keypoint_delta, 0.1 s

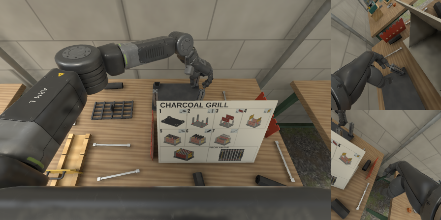R 495 356 181, 0 100 0, 9 0 100, 40, tips 15 19 125, 24 74 125, 6 74 125, -10 40 66, -22 39 59. L 148 493 439, -2 100 0, -100 -2 -9, 33, tips 15 -21 124, 24 -69 125, 6 -70 125, -10 -42 58, -21 -40 52. Base. Head 0 58. Camera 1457, 0 85 53, 100 0 0

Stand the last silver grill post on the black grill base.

R500500500499500496500500505t500500500i500500500m500499500r500500500l500500500 L450495511481499486523500513t500510500i500487500m500488500r500501506l500501504 B500500500
